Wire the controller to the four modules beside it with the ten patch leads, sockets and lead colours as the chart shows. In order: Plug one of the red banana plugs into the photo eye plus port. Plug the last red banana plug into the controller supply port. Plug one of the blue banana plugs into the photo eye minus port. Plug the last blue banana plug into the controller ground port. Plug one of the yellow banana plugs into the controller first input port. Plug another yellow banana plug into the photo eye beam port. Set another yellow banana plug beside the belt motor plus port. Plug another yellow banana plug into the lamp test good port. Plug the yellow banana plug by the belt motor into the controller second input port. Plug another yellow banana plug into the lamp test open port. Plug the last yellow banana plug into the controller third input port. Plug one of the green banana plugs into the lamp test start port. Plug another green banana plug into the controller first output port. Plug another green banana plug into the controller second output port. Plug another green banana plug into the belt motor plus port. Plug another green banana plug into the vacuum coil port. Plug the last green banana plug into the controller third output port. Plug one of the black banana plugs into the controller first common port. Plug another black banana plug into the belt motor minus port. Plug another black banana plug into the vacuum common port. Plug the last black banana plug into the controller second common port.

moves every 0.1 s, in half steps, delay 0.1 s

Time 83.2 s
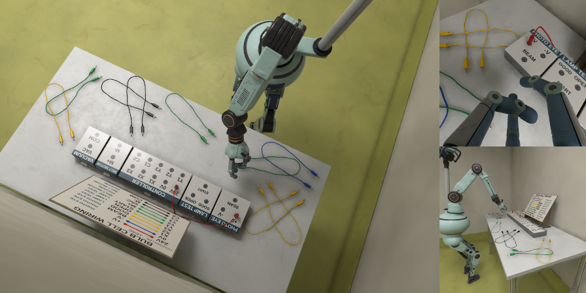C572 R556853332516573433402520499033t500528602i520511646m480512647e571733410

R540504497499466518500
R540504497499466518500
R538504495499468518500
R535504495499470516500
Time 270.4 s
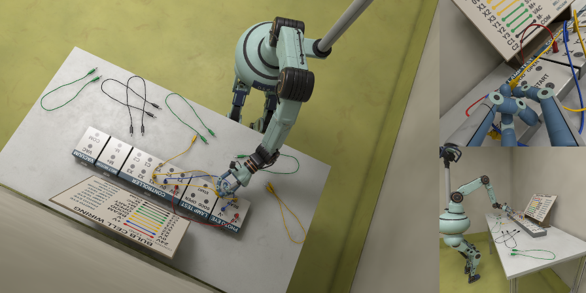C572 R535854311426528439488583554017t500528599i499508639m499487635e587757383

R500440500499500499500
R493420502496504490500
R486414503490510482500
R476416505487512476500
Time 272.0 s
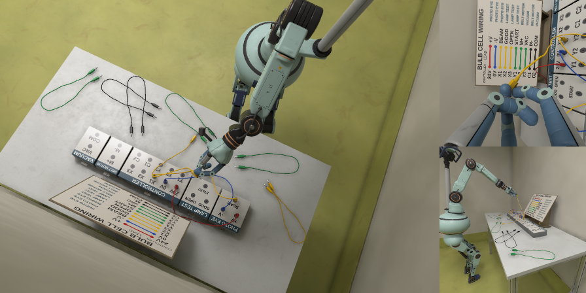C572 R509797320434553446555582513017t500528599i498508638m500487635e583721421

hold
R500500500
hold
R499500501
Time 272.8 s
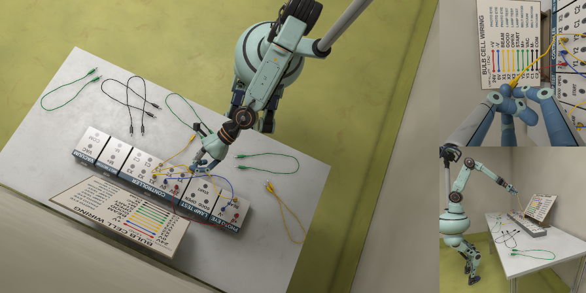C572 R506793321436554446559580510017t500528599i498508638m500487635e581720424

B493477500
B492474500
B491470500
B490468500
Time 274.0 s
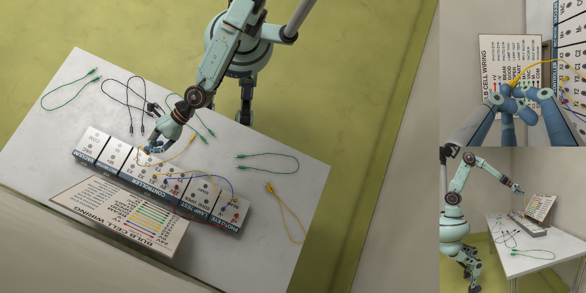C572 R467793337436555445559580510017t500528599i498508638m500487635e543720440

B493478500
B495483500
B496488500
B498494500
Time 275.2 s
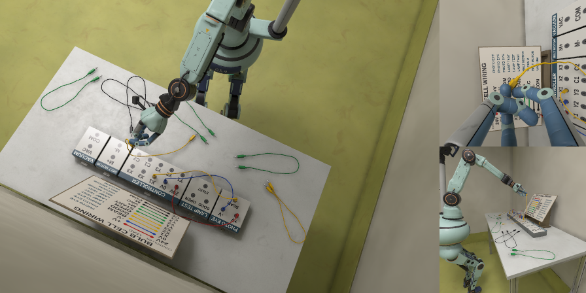C572 R456794344436556447562578507017t500528599i498508638m500487635e533720446

R495512574493532479500
R492520568493532479500
R489524562493532479500
R488528558493532479500
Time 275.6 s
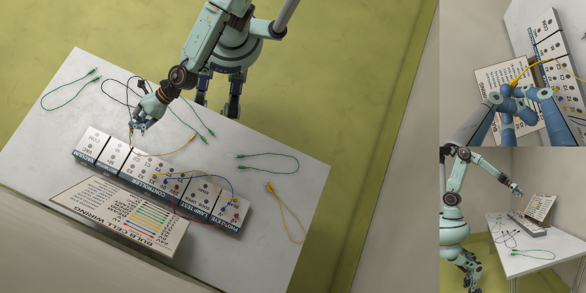C572 R455796360434562458572568487017t500528599i498508638m500487635e535716452

R487534557493532479500
R486538551491532480500
R485540547491532480500
R484542543493532479500
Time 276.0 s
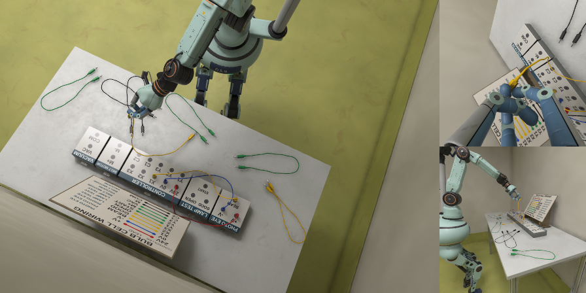C572 R452804373436570469576554465017t500528599i498508638m500487635e535716454

R482544538493532479500
R481546534493532479500
R479546533493532479500
R479546533493532479500
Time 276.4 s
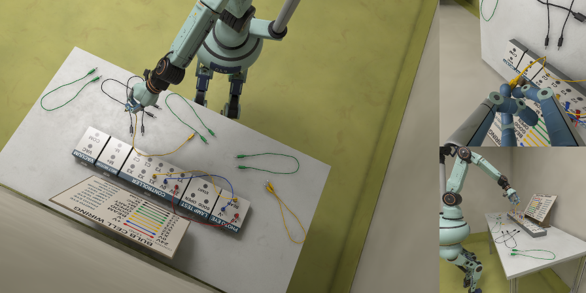C572 R448815383443580481572537441017t500528599i498508638m500487635e529718450

R479546533491530480500
R478546531491530480500
R475546531493532479500
R475546531493532479500
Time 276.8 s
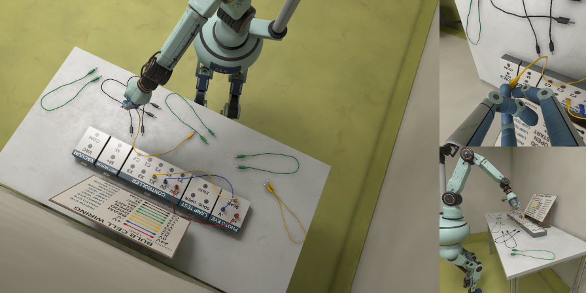C572 R444824389451586487562524425017t500528599i498508638m500487635e525721448

R473544530491532480500
R472544531491530480500
R469546531490532479500
R468548530493532479500
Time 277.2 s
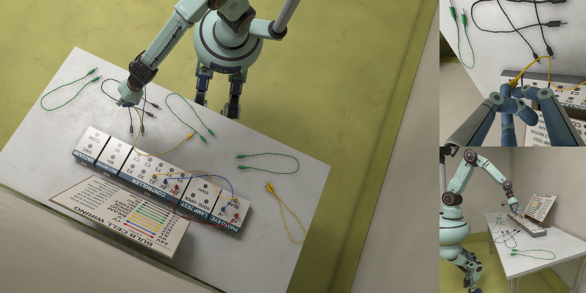C572 R438835396463592492545510411017t500528599i498508638m500487635e516725445

R466548529493530479500
R465550530491532480500
R464550532491532480500
R464550532491530480500
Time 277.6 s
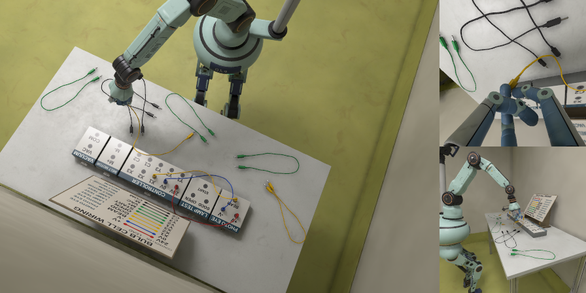C572 R431845403476597493523499403017t500528599i498508638m500487635e504732443

R464552532491530480500
R464558532490532479500
R465562530491532480500
R476566522493526485500
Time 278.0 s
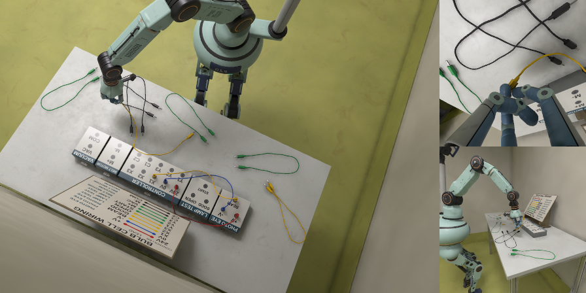C572 R423857409490599490498490401017t500528599i498508638m500487635e491741444

R486568511493520487500
R494560506496512493500
R499544501
R501524501
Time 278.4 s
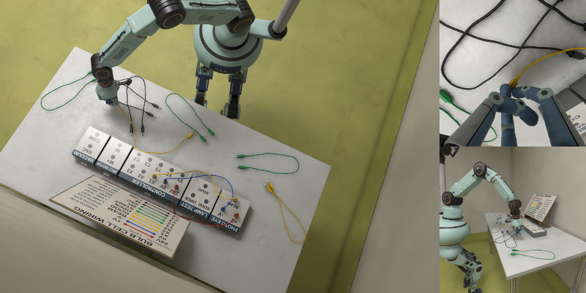C572 R420872412498599487481487403017t500528599i498508638m500487635e481752444

R500508500
hold
hold
Rt500500502i509506505m494503506
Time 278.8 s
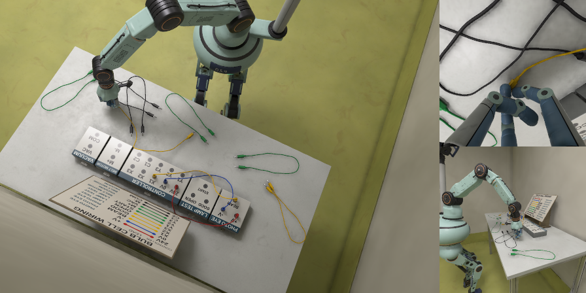C572 R420875413498599487482486403017t500528599i498508638m500487635e480754444

Rt500500499i507504501m489505507
Ri506504500m488506507
Rt500500499i510502502m493510504
Ri514502505m496512503
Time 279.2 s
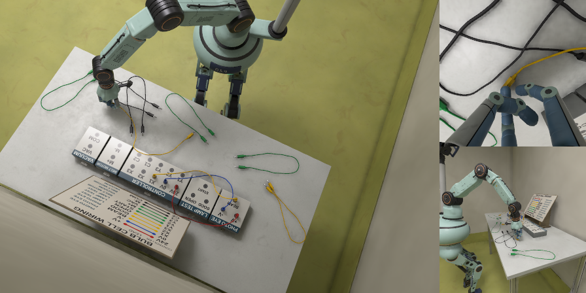C572 R420875413498599487482486403020t500528599i505512640m491491641e480754444

Rt500500501i516502506m496513503
Rt500500501i511501504m494511502
Rt500500502m493509502
Rm491507502
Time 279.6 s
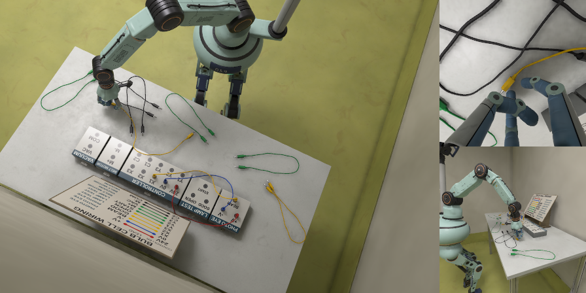C572 R420875413498599487482486403030t500528599i521514646m485506645e480754444

Rt500501502m494505501
hold
Rt500500501
Ri497498500m503499500
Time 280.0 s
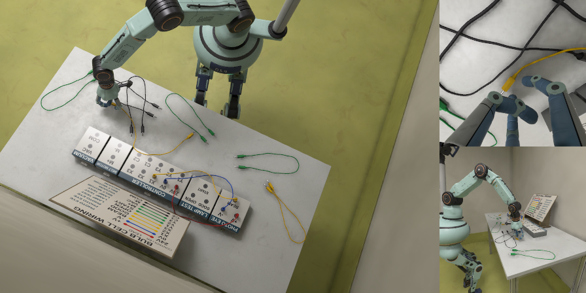C572 R420875413498599487482486403038t500529602i523514646m477513646e480754444

hold
hold
Rm501499500
hold
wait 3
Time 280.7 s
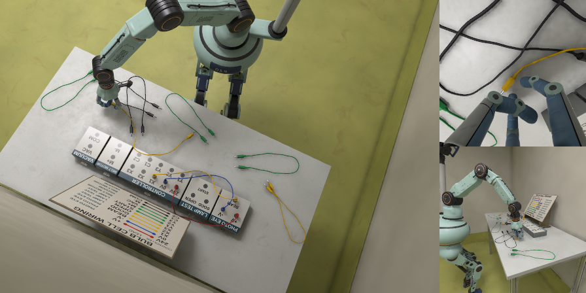C572 R420875413498599487482486403033t500528602i520512646m480511646e480754444

hold
hold
R500474500501502501500
R500452500503508506500
R501460499507520507500
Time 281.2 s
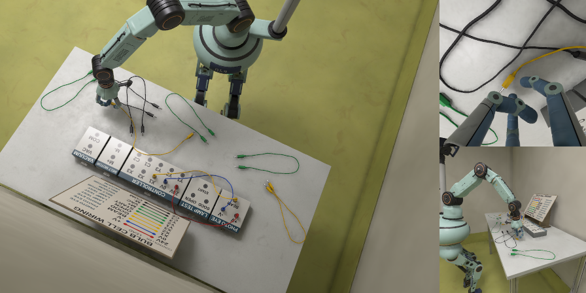C572 R420871413497599487480487403033t500528602i520512646m480511646e481752444

R501482499513530507500
R500492497516534510500
R500492497514534511500
R501490499511534514500
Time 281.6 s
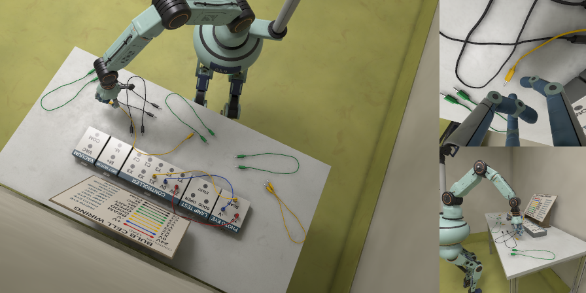C572 R420867413488599498460493409033t500528602i520512646m480511646e486748442

R501492499510534515500
R503492497507534515500
R503492497506534517500
R504496499504534518500
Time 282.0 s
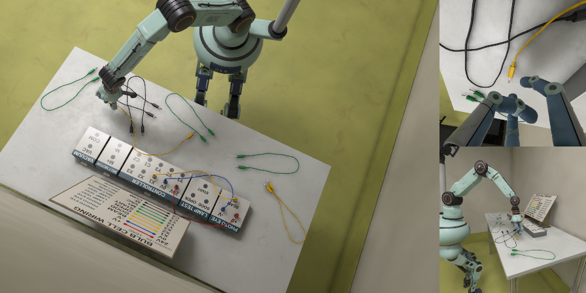C572 R420865413478597509438493422033t500528602i520512646m480511646e490746439

R507500498503534520500
R507502498502534521500
R508504500499532521500
R508506500496532521500
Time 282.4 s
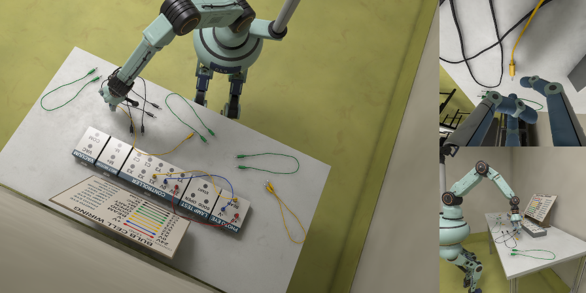C572 R421865413467593517422484440033t500528602i520512646m480511646e493746435

R508506500495532523500
R507506498492530523500
R508506500489530523500
R507508501485530521500
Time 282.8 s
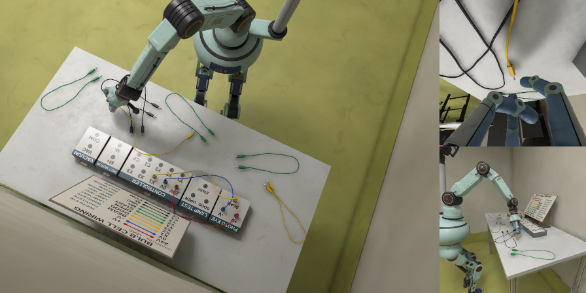C572 R423866413456587521414465463033t500528602i520512646m480511646e497746432

R507508501482528521500
R507506501480528520500
R508506500479528519500
R507508501478526517500
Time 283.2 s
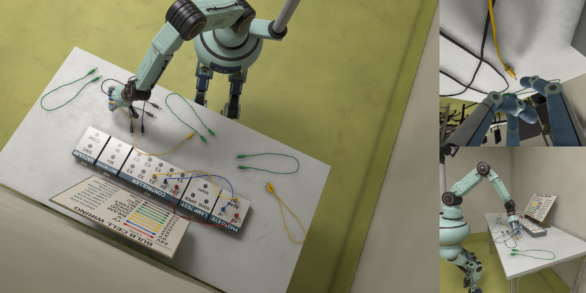C572 R424867413448583520415450485033t500528602i520512646m480511646e498746431

R507508501476526516500
R507508501475526514500
R507508501475524514500
R504504501485514507500
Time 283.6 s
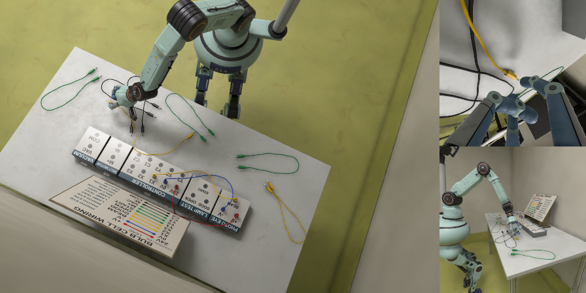C572 R425869413442580516421440511033t500528602i520512646m480511646e499746430

hold
R500500500
hold
R497502500499502501500
R487510499499512501500
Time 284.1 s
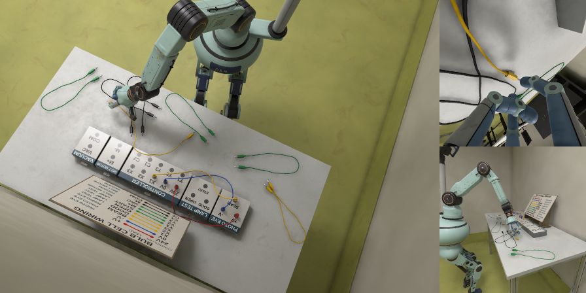C572 R425869413441579514423439517033t500528602i520512646m480511646e499745430

R479520499500520500500
R483530497500520500500
R493532499500516500500
R500528500501510501500
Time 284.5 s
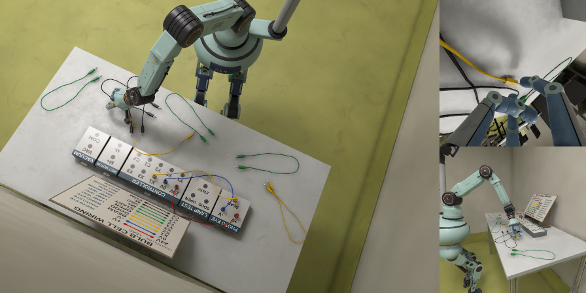C572 R422875413443579522426439528033t500528602i520512646m480511646e495752427

R501522499
R501514499500500500500
hold
hold
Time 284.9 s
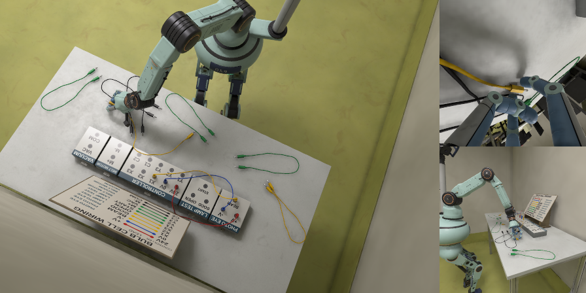C572 R422878413443579524427439529033t500528602i520512646m480511646e494755425

hold
Ri494496501m506497501
Ri487492493m513493493
Ri487492493m513492493
Ri487492492m513492492
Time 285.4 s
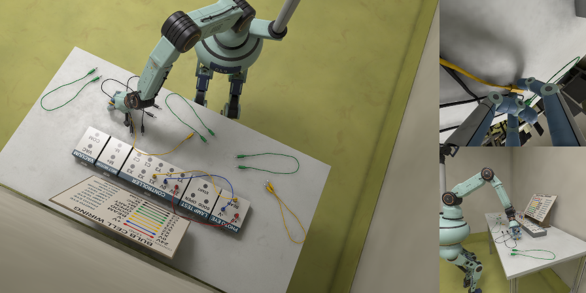C572 R422878413443579524427439529020t500528602i511507643m488507643e494755425

Ri488493492m512493492
Ri487495492m513495492
hold
Rt500500498i488497493
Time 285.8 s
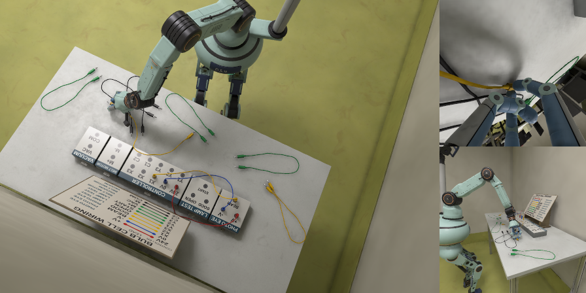C572 R422878413443579524427439529017t500528601i510503641m490503642e494755425

Rt500500497
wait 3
R500490500
R500474500
R500460500
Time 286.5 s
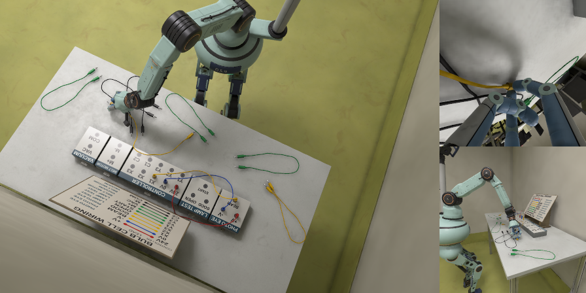C572 R422877413443579524427439529012t500528599i507502640m493502640e495754426

R500450500t500500503
R500450500t500500502
R499454499t500500499
R497472500
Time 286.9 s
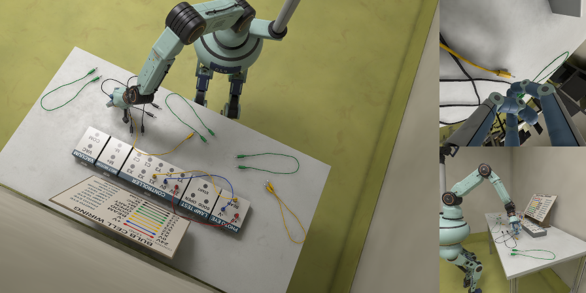C572 R422867413443579523426439529010t500528601i506501639m494501639e498747429

R499490501
hold
hold
Rt500500501i502503504m497504504
Rt500500502i512509507m488509507
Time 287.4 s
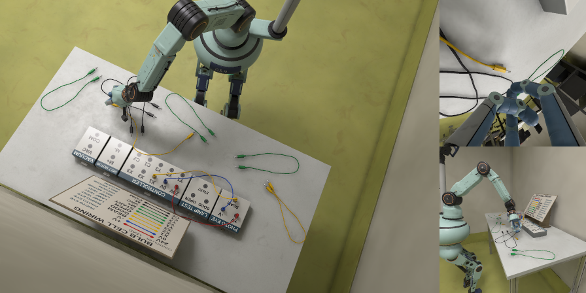C572 R422863413443579523426439529010t500528599i506501639m494501639e499745430

Ri512509507
Rt500500502i511507504m490507504
Rt500500501
Rt500500498m497502501
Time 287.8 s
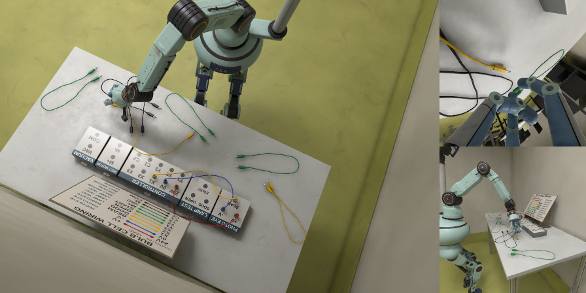C572 R422863413443579523426439529029t500528601i517510646m483509646e499745430

hold
hold
hold
hold
R500516500t500500501
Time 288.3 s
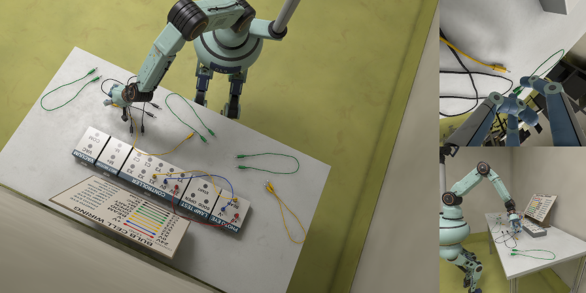C572 R422863413443579523426439529033t500528599i520511647m481511647e499745430

R500530500
R500532500t500500502
R501528499t500500502
R501516499
